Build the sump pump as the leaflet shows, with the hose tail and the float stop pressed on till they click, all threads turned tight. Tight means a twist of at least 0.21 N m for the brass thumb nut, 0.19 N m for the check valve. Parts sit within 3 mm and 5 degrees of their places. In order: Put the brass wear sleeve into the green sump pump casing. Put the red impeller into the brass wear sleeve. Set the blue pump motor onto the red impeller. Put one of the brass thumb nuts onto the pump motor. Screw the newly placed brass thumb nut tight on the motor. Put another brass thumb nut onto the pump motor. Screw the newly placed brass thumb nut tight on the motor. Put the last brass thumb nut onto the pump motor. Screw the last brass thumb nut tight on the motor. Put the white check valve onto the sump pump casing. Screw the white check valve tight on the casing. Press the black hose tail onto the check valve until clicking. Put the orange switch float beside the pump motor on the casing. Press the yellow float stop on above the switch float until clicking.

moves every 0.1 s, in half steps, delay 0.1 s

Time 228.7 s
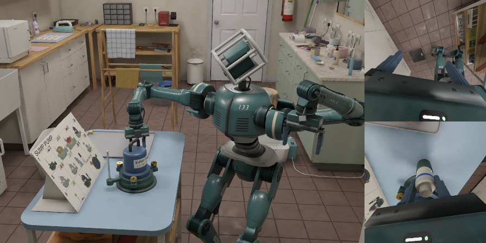C523 R447709651504598483598500521045e451658736 L605654553500600501420500560110e665632584

R501500498500538500500
R501500498500538500500
R501500498502544501500
R500500500502570501500e498492492
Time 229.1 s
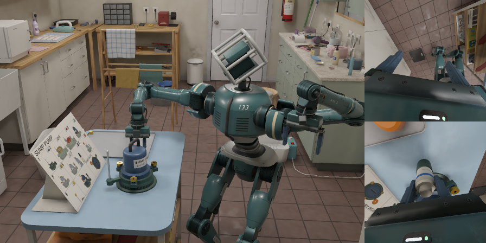C523 R447709651499598482600500491045e451658736 L606654553500600501420500560110e665632584

R500500500502598501500
R498500499502612501500
R500500500503614499500
R500500500503614499500e486486464
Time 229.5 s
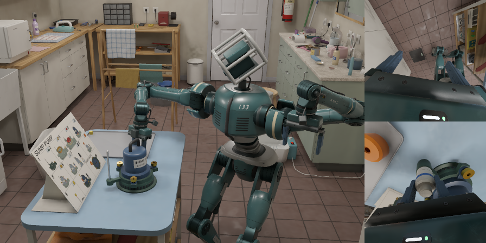C523 R447709651488598487572499430045e450657734 L606654553500600501420500560110e665632584

R500500500503616499500
R500500500503616499500
R501500498500466500500
hold
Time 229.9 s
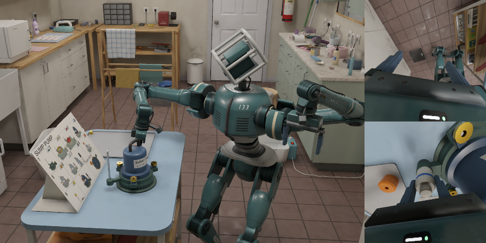C523 R447709652483598500494499400045e447655726 L606654553500600501420500560110e665632584

hold
hold
hold
R500500500498514499500
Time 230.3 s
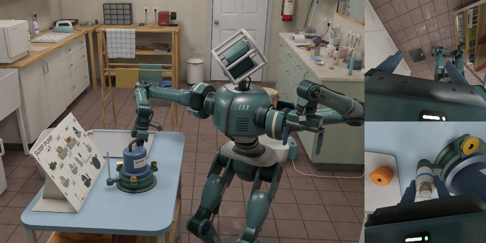C523 R447709652483598495529500404044e448656729 L606654553500600501420500560110e665632584

R500500500498530499500
R500500500499540502500
R500500500499538502500
R500500500499524502500
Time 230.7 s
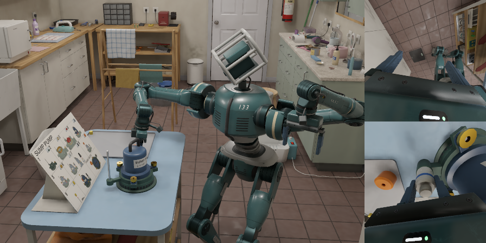C523 R447709652483598498512500401044e448656728 L606654553500600501420500560110e665632584

hold
hold
R500500500499502502511
hold
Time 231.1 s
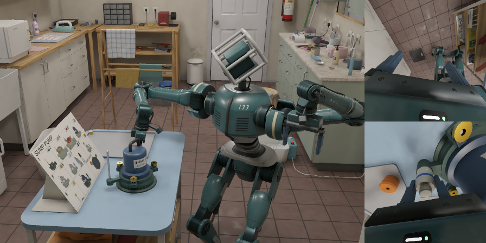C523 R447709652483598499502500400044e447656727 L606654553500600501420500560110e665632584

hold
hold
R500496500
R500482500
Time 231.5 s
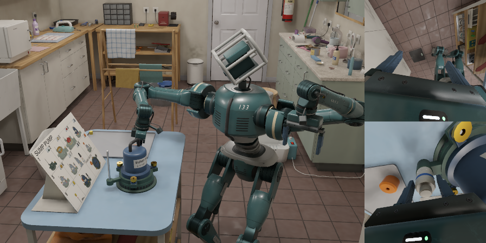C523 R447709652482598499501499400055e447656727 L606654553500600501420500560110e665632584

R500464500
R500444500e501480498
R496430507500500500492
R478436533
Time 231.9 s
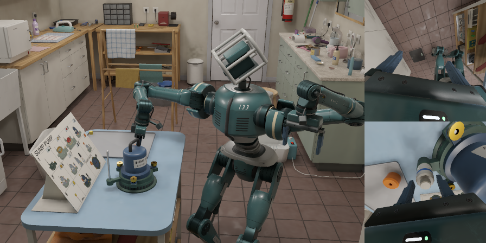C523 R447702652482598499501499400055e448654727 L606653553500600501420500560110e665632584

R457452560
R439476572501502503500
R426496573
R420508569502500504500
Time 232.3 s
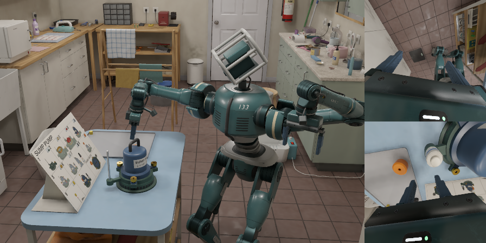C523 R438691663481598499501499400047e451655736 L606654553500600501420500560110e665632584

R417514562501500506500
R413518557499502504500
R411520553499502504500
R407524548501502506500
